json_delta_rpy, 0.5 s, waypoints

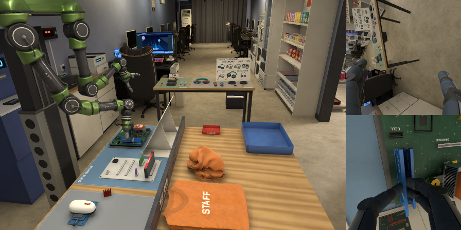R 383 118 887, 0 26 -96, 0 96 26, 0, tips 0 -7 144, 12 9 146, -12 9 146. L 265 636 1122, 32 71 -62, -25 -57 -78, 126, tips 0 75 145, 12 -74 147, -12 -74 147. Base. Camera 939 -1167 1624, -18 90 -39, 98 18 -5

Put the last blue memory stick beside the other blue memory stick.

{"right": {"position": {"x": -0.5, "y": -0.3, "z": -12.8}, "rotation": {"roll": 2.3, "pitch": -1.5, "yaw": 0.0}, "thumb": {"thumb_x": 0.0, "thumb_y": 36.1, "thumb_z": -27.0}, "index": {"index_x": 0.0, "index_y": -32.9, "index_z": -22.7}, "middle": {"middle_x": 0.0, "middle_y": -34.9, "middle_z": -22.0}}, "left": {"position": {"x": -0.1, "y": -0.5, "z": 0.4}, "rotation": {"roll": -0.4, "pitch": 0.2, "yaw": -0.2}}, "base": {"forward": -0.5, "left": 0.6, "turn_left": 0.0}}
